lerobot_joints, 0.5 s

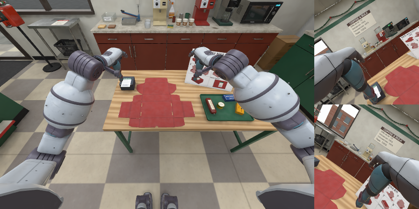R joints 47 51 -32 127 23 -65 44, 697 -205 354, 50 8 -86, 85 15 50, 86, tips 21 -14 152, 22 130 153, 8 56 99. L joints 37 34 -15 128 22 -73 26, 692 195 353, 49 -9 -87, -85 15 -50, 85, tips 21 14 152, 22 -129 153, 9 -55 93. Torso joints 543. Base. Head 0 52. Camera 137 0 714, 62 0 -79, 0 -100 0
{"right_j1.pos": 46.9, "right_j2.pos": 50.7, "right_j3.pos": -31.6, "right_j4.pos": 127.4, "right_j5.pos": 22.8, "right_j6.pos": -65.0, "right_j7.pos": 44.3, "right_grip.pos": 72, "right_thumb_x.pos": 21.4, "right_thumb_y.pos": -13.8, "right_thumb_z.pos": 151.9, "right_index_x.pos": 21.8, "right_index_y.pos": 129.5, "right_index_z.pos": 152.5, "right_middle_x.pos": 8.2, "right_middle_y.pos": 55.8, "right_middle_z.pos": 98.6, "left_j1.pos": 37.4, "left_j2.pos": 33.6, "left_j3.pos": -15.1, "left_j4.pos": 127.9, "left_j5.pos": 21.8, "left_j6.pos": -72.9, "left_j7.pos": 25.5, "left_grip.pos": 72, "left_thumb_x.pos": 21.5, "left_thumb_y.pos": 13.9, "left_thumb_z.pos": 151.8, "left_index_x.pos": 21.7, "left_index_y.pos": -129.3, "left_index_z.pos": 152.7, "left_middle_x.pos": 8.7, "left_middle_y.pos": -54.7, "left_middle_z.pos": 93.0, "t1.pos": 542.6, "forward.pos": 0.0, "left.pos": 0.0, "turn_left.pos": 0.0, "pan.pos": 0.1, "tilt.pos": 52.0}

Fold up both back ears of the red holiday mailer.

{"right_j1.pos": 47.3, "right_j2.pos": 51.5, "right_j3.pos": -32.2, "right_j4.pos": 126.1, "right_j5.pos": 25.7, "right_j6.pos": -62.5, "right_j7.pos": 41.8, "right_grip.pos": 61, "right_thumb_x.pos": 21.4, "right_thumb_y.pos": -6.3, "right_thumb_z.pos": 152.9, "right_index_x.pos": 21.8, "right_index_y.pos": 114.6, "right_index_z.pos": 154.3, "right_middle_x.pos": 8.6, "right_middle_y.pos": 54.5, "right_middle_z.pos": 93.1, "left_j1.pos": 37.6, "left_j2.pos": 34.8, "left_j3.pos": -15.3, "left_j4.pos": 126.6, "left_j5.pos": 25.1, "left_j6.pos": -71.2, "left_j7.pos": 23.3, "left_grip.pos": 62, "left_thumb_x.pos": 21.5, "left_thumb_y.pos": 6.3, "left_thumb_z.pos": 153.4, "left_index_x.pos": 21.7, "left_index_y.pos": -115.5, "left_index_z.pos": 154.5, "left_middle_x.pos": 8.7, "left_middle_y.pos": -54.2, "left_middle_z.pos": 93.5, "t1.pos": 542.6, "forward.pos": 0.0, "left.pos": 0.2, "turn_left.pos": 0.0, "pan.pos": 0.1, "tilt.pos": 52.0}
